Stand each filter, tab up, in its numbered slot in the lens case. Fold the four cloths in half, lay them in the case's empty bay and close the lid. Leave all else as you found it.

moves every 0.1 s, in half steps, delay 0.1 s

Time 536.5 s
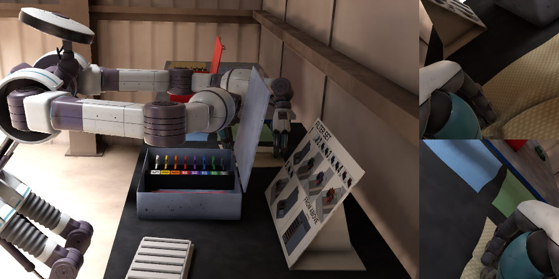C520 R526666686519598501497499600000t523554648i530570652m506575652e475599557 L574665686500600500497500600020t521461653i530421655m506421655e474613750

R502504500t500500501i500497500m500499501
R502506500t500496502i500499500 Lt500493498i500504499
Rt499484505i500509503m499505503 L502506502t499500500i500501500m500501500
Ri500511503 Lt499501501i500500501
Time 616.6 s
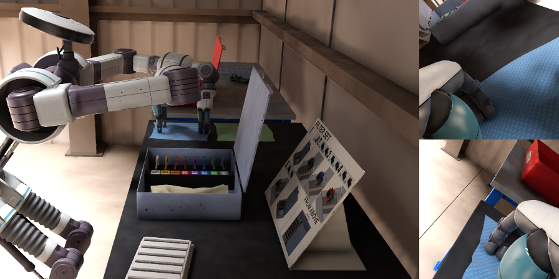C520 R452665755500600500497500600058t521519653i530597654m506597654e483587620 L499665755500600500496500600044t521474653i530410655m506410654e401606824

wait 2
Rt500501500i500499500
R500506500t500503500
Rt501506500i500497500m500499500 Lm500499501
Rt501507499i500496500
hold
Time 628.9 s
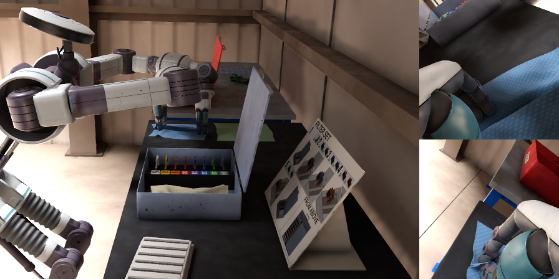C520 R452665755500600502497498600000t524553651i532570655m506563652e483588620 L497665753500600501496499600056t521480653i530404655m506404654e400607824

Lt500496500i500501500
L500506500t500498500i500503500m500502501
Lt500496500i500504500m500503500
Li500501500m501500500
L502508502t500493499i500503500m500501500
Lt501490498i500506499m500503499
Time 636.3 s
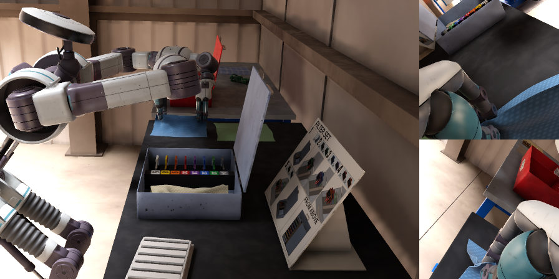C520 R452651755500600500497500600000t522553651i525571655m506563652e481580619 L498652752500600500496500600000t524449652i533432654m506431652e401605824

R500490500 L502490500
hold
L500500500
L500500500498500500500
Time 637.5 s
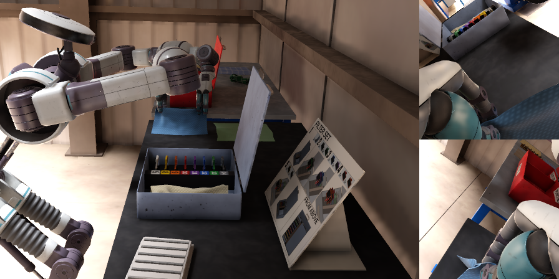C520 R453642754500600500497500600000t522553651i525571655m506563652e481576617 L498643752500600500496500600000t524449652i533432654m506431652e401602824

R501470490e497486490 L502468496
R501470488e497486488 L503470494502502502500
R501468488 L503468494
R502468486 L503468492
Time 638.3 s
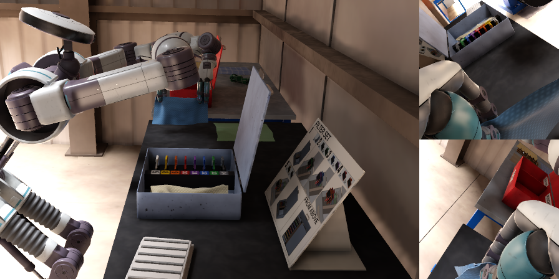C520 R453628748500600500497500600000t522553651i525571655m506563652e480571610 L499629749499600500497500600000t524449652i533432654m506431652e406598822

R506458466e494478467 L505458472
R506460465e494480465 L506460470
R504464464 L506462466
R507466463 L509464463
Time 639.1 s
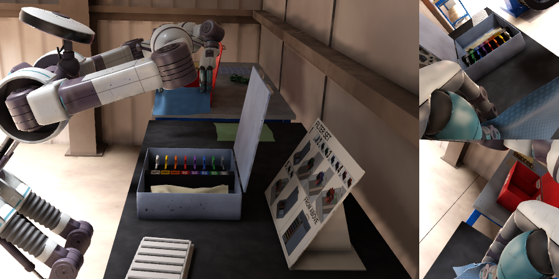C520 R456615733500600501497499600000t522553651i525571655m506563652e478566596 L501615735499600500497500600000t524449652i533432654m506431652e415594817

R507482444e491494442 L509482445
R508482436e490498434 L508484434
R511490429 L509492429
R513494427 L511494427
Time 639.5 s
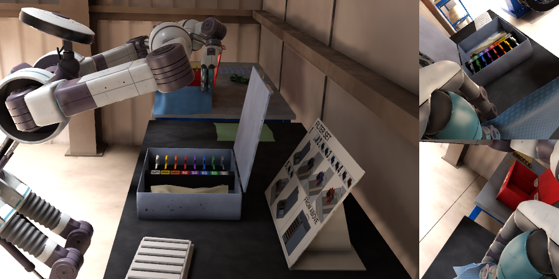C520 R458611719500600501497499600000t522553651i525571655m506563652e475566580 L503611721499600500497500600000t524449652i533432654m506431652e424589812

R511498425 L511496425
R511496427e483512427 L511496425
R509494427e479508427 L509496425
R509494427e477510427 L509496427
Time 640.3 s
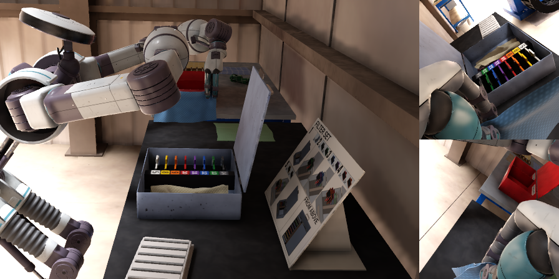C520 R462609687500600501497499600000t522553651i525571655m506563652e466574549 L508610690499600500497500600000t524449652i533432654m506431652e442584797

R511494427e466514433 L509496425
R511494425e464516435 L509496427
R509496425e461518437 L509496427
R509498427e461522439 L509496427
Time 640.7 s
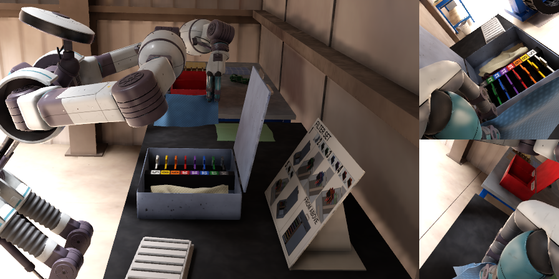C520 R464608672500600501497499600000t522553651i525571655m506563652e458577535 L509609674499600500497500600000t524449652i533432654m506431652e450581788

R509500427498500502500e459520441 L507498424
R507500426e457522440 L505500424
R505500426e453520440 L505502424
R505500426e452522444 L505502426
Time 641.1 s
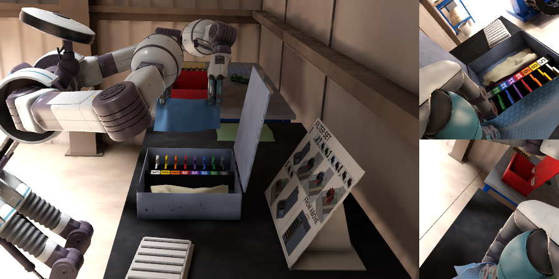C520 R465608656500600500497500600000t522553651i525571655m506563652e449582523 L511609658499600500497500600000t524449652i533432654m506431652e458578777

R505500426e448520443 L505502426
R505502426e446520445 L505502426
R507502426e446518449 L505502424
R505502424 L503500424
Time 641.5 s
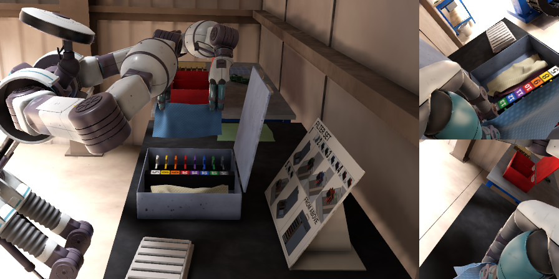C520 R466609640500600500497500600000t522553651i525571655m506563652e437587511 L512609642499600500497500600000t524449652i533432654m506431652e464576765

R505500426 L503500424
R505500426 L505502426
R507502426 L505502426e521486440
R505502426 L505502426
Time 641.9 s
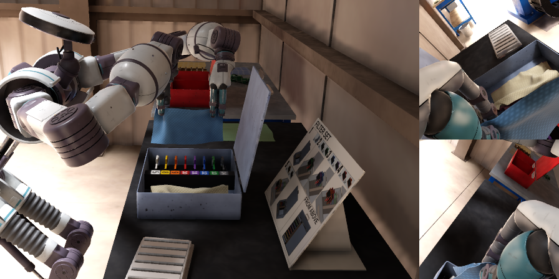C520 R467609624500600500497500600000t522553651i525571655m506563652e426591503 L513609627499600500497500600000t523449652i533432654m506431652e469575752

R505500426 L503500424
R505500426e442512467 L503502424
R507502426e443508471 L505502424
R507500428e447510475 L505502428e514490435
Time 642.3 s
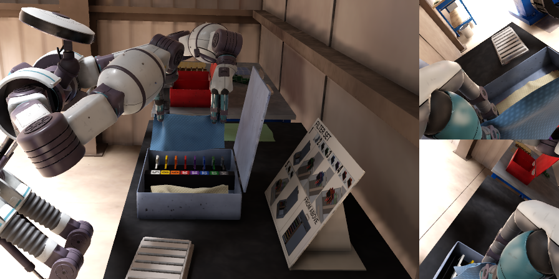C520 R468609609500600500497500600000t522553651i525571655m506563652e413594496 L514610611499600500497500600000t523449652i533432654m506431652e474574738

R504500434500500502500e454512480 L504502436e509488445
R503500444e462510483 L503500444
R501508460e471508488 L503508460
R503512474 L501512472
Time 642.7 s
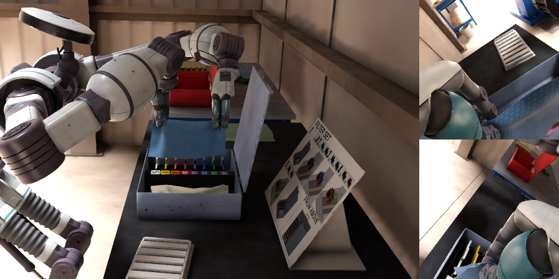C520 R468610596500600501497499600000t522553651i525571655m506563652e405596492 L514610599499600500498500600000t524449652i533432654m506431652e475572727

R502520482 L502520482
R502522486 L502522486
R502522486 L500522486
R499518488 L500520486
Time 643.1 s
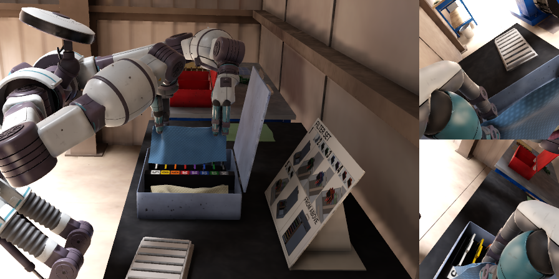C520 R469614593499600500497500600000t522553651i525571655m506563652e401598491 L514614595499600500497500600000t524449652i533432654m506431652e476574725

R499512492 L499512492
L500504498
hold
hold
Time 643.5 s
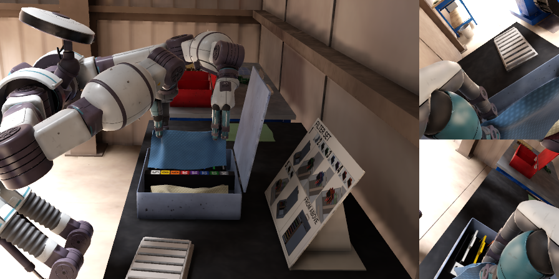C520 R468616592500600500497500600000t522553651i525571655m506563652e400598491 L514616594499600500497500600000t524449652i533432654m506431652e477575724

hold
hold
hold
hold
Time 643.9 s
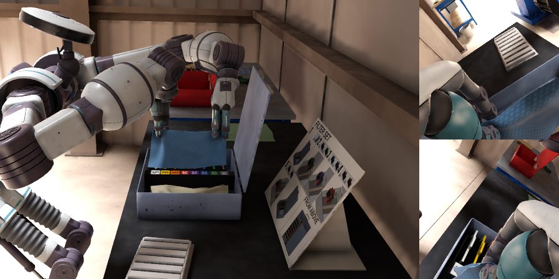C520 R468616592500600500497500600000t522553651i525571655m506563652e400598491 L514616594499600500497500600000t524449652i533432654m506431652e476575724

hold
hold
hold
hold
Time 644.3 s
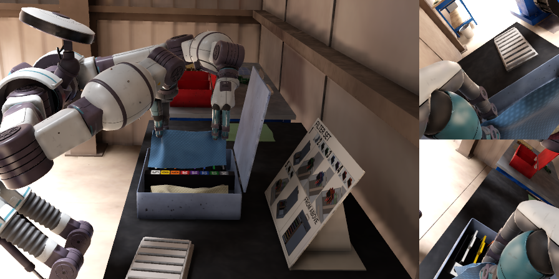C520 R468616592500600500497500600000t522553651i525571655m506563652e400598491 L514616594499600500497500600000t524449652i533432654m506431652e476575724

hold
hold
hold
hold
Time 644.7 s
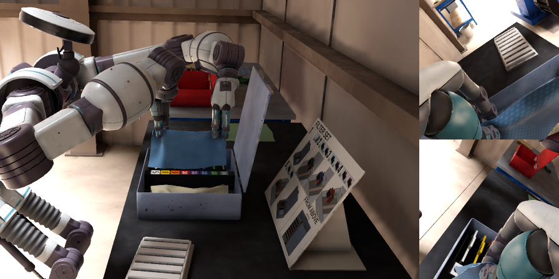C520 R468616592500600500497500600000t522553651i525571655m506563652e400598491 L514616594499600500497500600000t524449652i533432654m506431652e476575724

hold
R502506498 L500506498500498500500
R504514497 L502514498500498498500
R506520497 L504522497
R507524495 L507526495
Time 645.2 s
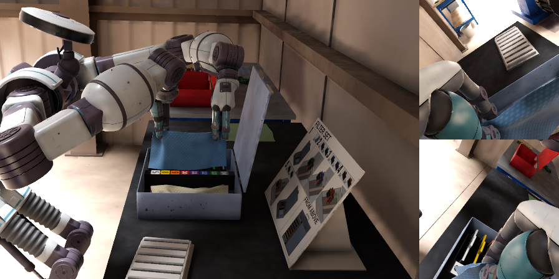C520 R469618592499600500497500600000t522553651i525571655m506563652e400599491 L515618594500600500497500600000t524449652i533432654m506431652e477576724

R507526495 L507528495
R505526495 L504526497
R502524496 L502522496e502508496
R500522496 L500522496e500502498
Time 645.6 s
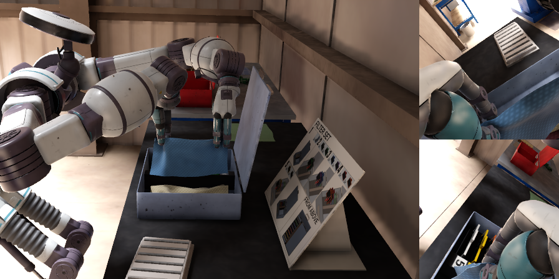C520 R470622591499600500497500600000t522553651i525571655m506563652e399600490 L516623593500600500497500600000t524449652i533432654m506431652e477579723

R500522496502500498500e486500496 L501522494502500500500e501504494
R500520496504500498500 L500520496
R501518494 L501518494504500500500
R499520494504500500500 L498522496506500501500
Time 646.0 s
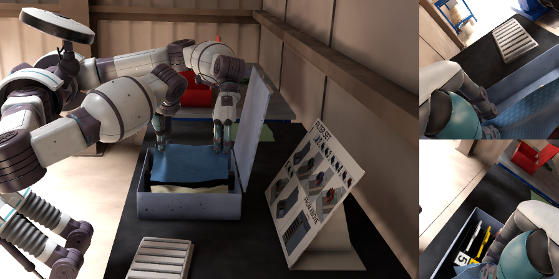C520 R470627590500600502497498600000t522553651i525571655m506563652e396601489 L516628592500600501497499600000t524449652i533432654m506431652e478580721

R501516494504500500500 L499518492
R501516492506500501500 L501514490504500498500
R499512488 L501510488504500498500
R500510484504500500500 L500508486504500500500
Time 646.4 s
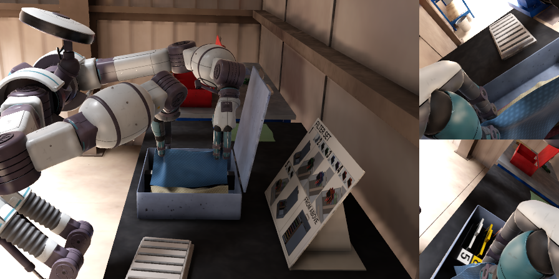C520 R471631588500600505497495600000t522553651i525571655m506563652e393602488 L516631590500600505497495600000t523449652i533432654m506431652e478581718

R500508482504500498500 L500510482504500500500
R502510482506500501500 L500510480504500500500
R501510478506500501500 L501510478506500501500
R501510478 L501510478e498488469
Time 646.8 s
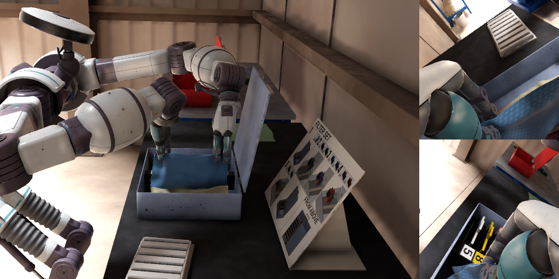C520 R471633585500600508497492600000t522553651i525571655m506563652e389603488 L516633587499600507497493600000t523449652i533432654m506431652e479581712

R500510480504500500500 L501510478504500498500e500494470
R500510480504500500500 L502510480504500498500e500496470
R502512480504500500500 L500512480504500498500e499500474
R500516480504498500500 L500516480504500500500e499502472
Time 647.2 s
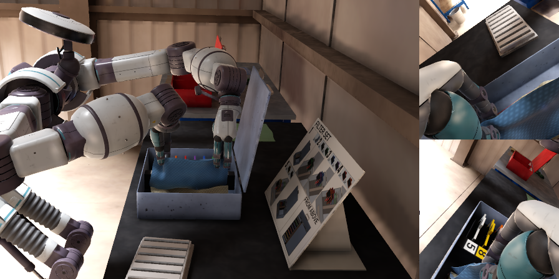C520 R471635580500599511497489599000t522553651i525571655m506563652e385603487 L516635582500599511497489599000t523449652i533432654m506431652e478580706

R500514480504500500500 L501514478504500500500e500504470
R501514478504500500500 L501516478504500498500
R501514478504500500500 L501516478504500498500
R500514480 L500514480
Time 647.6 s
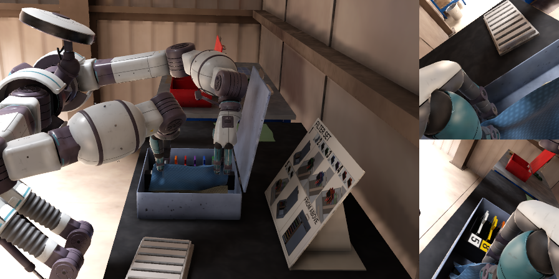C520 R471638576499599514497486599000t522553651i525571655m506563652e381604486 L516639578500599514497486599000t523449652i533432654m506431652e478581700

R500516482502500500500 L500516482502500500500
R502516482502500500500 L500516482502500500500e503518478
R502518482502500500500 L500516482e503526476
R500518484502500500500 L502518482502500500500e503530478
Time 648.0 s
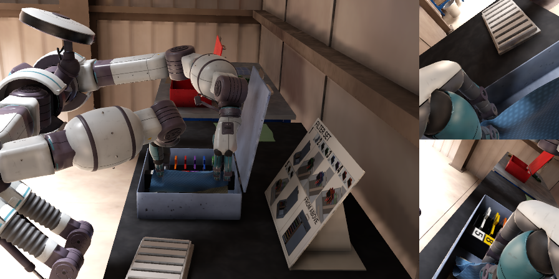C520 R471642572499599516497484599000t522553651i525571655m506563652e379604486 L516642574499599516497484599000t522448652i533433654m506431652e478585695

R500518486 L500518484
R500520486502500500500 L500520486502500498500
R502516486 L501516488
R501518488 L499518488
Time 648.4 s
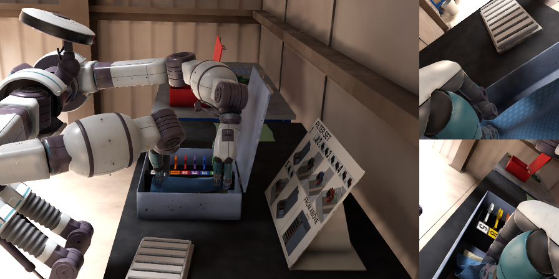C520 R471645569499599517497483598000t522553651i525571655m506563652e377604486 L517646571500599517497483598000t522448652i533433654m506431652e478588691

R501516490 L499518490
R501516492 L501516492
R501514494 L501514494
R500514496 L501514494
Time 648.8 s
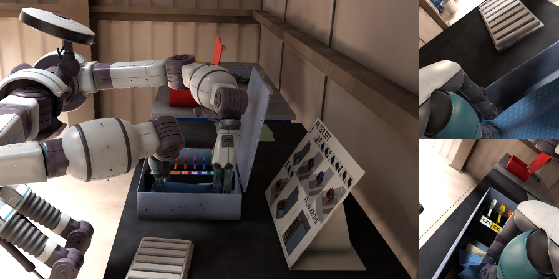C520 R471649567499599517497483598000t522553651i525571655m506563652e376605486 L517649569500599517497483598000t522448652i533433654m506431652e478590690

R500512496 L500512496
R498508498 L500508498
R500504500
R500502500 L500506498
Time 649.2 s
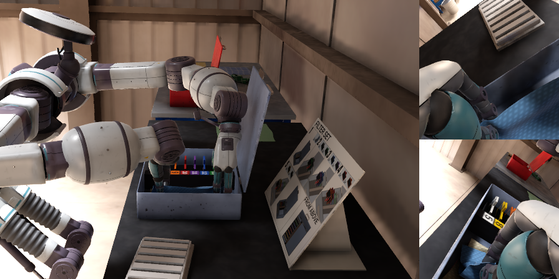C520 R471651566499599517497483598000t522553651i525571655m506563652e376605486 L517651569500599517497483599000t522448652i533433654m506431652e478591689

hold
hold
hold
R502498498502500500500 L500502498504500502500
R502494498 L500500498503500504500
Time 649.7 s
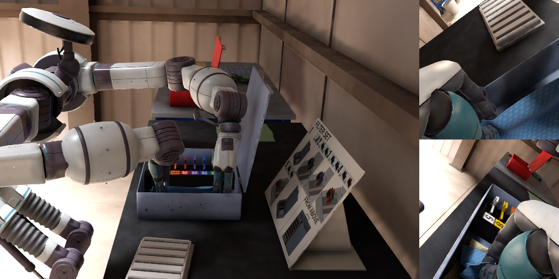C520 R471651566499598517497483598000t522553651i525571655m506563652e376605486 L517651569500599516497484599000t522448652i533433654m506431652e478591689

R500492496 L500496496
R500488496 L500492496
R500486498 L498488496
R500486498 L498488498504500500500
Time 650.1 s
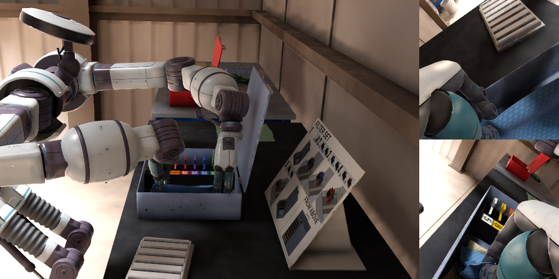C520 R471649566499598518497482598000t522553651i525571655m506563652e375605486 L517649568498598517497483598000t522448652i533433654m506431652e478591688

R500490498 L498490498
R500494498 L500492498t503473488i496519492
Rt502516493i504483493m500501499 Lt502483493i496511495m500502499
R500498500t500497499i504499497m500512501 Lt501503499i497497499m500493501
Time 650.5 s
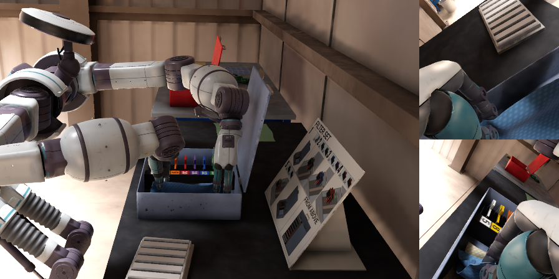C520 R471647565499598518497482598000t522553651i525571655m506563652e375604486 L517648568498598519497481598000t522448652i533433654m506431652e478590687

Rt498483502i503510500m500516502 Lt500516502i498486501m499488502
R500500500t497480502i501512500m500517503 Lt501519502i499485501m500489502
Rt499484502 Lt500516502
Rt500494500i500504500m500504500 Lt500506500i499496500m500494501
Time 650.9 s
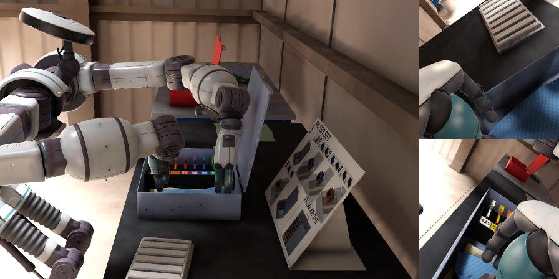C520 R471647566499598518497482598027t521534653i530582655m506582655e375604486 L517648568498598519497481598026t521465653i530418655m506421654e478590687

Lt500501500m500494501
R500500498 L498500496i500501500m499494501
R500496496t500497500i500502500m500503500 L497496494t500503500i500498500m499490501
R501490494t500498500m500502500 L497492490t500501500i500499500m499491501
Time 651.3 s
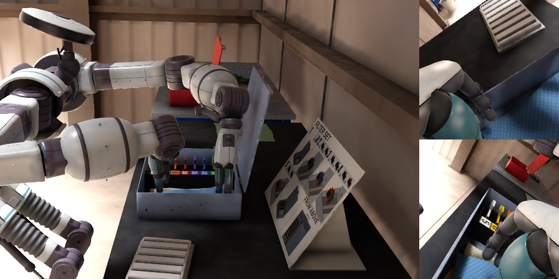C520 R471647565499598518497482598030t521533653i530583655m506583654e375604486 L517647568498598518496482598029t521467653i530417655m506420654e478590687

R501486490t500495500i500505500m500505500 L498486486t500504500i500496500m500487501e494484485
R502482486t500498500i500502500m500502500 L498482484t500501500i500499500m500489502
R502478486498500500500t500495500i500504500m500504500 L498478484498500500500t500504500i500496500m500485502
R499474490496500500500t500498500i500501500m500502500 L497480488t500501500i500499500m500491502
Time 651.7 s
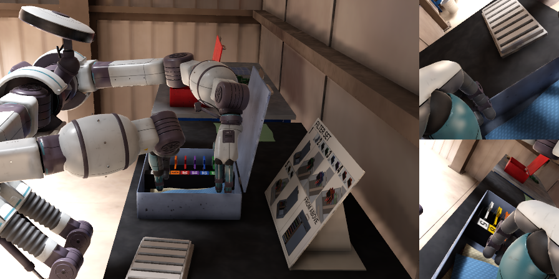C520 R471643563499598517497483598038t521529653i530587655m506587654e375603486 L516643565498598518496482598038t521470653i530414655m506409654e477587685

R500468496496500500500t500495500i500504500m500505500 L501470494496500500500t500505500i500495500m500493501
R500462500494500499500t500498500i500502500m500502500 L502462500494502501500t500503500i500498500m500501500
R501460506492500499500t500495500i500505500m500504500 L501458506492500501500t500506500i500495500m500502499
R501458512492500501500t500498500i500502500m500501500 L501458512492500499500t500503500i500498500m500504499
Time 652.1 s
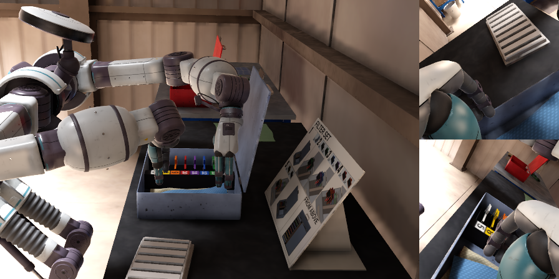C520 R471635563500599513497487599046t521525653i530591655m506591654e376602486 L516636565498599514497486599047t521474653i530410655m506405655e477585686

R500460518490500501500t500496500i500504500m500504500 L500460518492500499500t501505500i500495499m500499499e506484535
R499464522490500499500t500498500i500501500m500502500e518504502 L499464524490500501500t501502500i500498500m501500500e503484541
R499472524492500499500t500495500i500504500m500505500 L499472524492500501500t500504500i500495500m500496500
R500478520494500501500t500493500i500507500m500507500 L500478520494500501500t500507500i500493500m500494500
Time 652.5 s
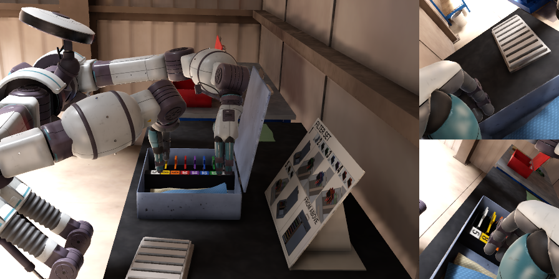C520 R471628567500600507497493600053t521521653i530595655m506595654e381602486 L516628569499600508497492600053t521479653i530405655m506405654e478582694

R499488512t501492500i500509500m500508500 L501488512t500509500i500492500m500491500
Ri500506500 Li500494500m500494500
L500500498500500500500
L498500498
